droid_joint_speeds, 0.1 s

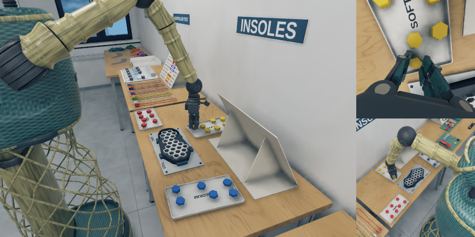R joints 118 -17 0 95 19 -24 30, 748 -73 40, -1 0 -100, -54 -84 1, 29. Torso joints 806. Base. Camera 329 -1034 641, 28 84 -47, 94 -34 -4

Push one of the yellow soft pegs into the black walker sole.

[0.06, -0.01, 0.02, 0.04, 0.00, -0.01, 0.01, 0.84, 0.000, 0.000, 0.000, 0.00]
